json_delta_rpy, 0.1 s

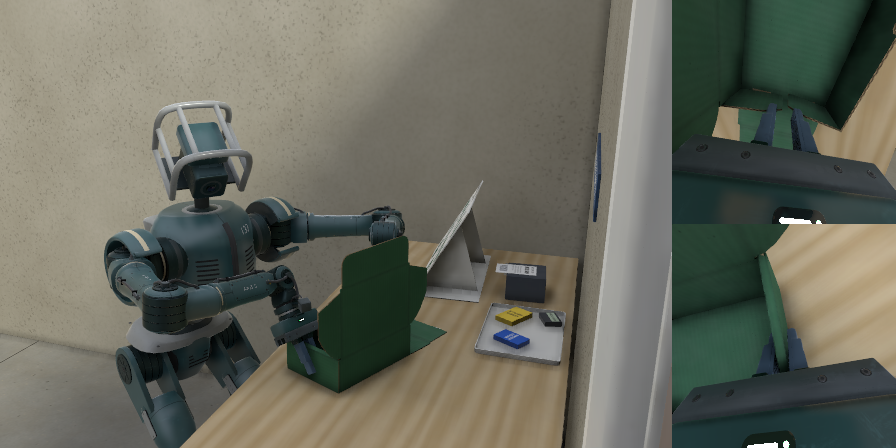R 446 -17 34, 55 0 -84, -1 -100 -1, 12. L 446 223 78, 2 -1 -100, -100 0 -2, 22. Base. Camera 1428 -951 768, -67 69 -28, 72 70 -1

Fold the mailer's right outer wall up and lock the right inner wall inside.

{"right": {"position": {"x": 0.2, "y": 0.2, "z": -1.8}, "rotation": {"roll": 0.0, "pitch": -0.1, "yaw": -0.1}, "grip": 0.08}, "left": {"grip": 0.21}}
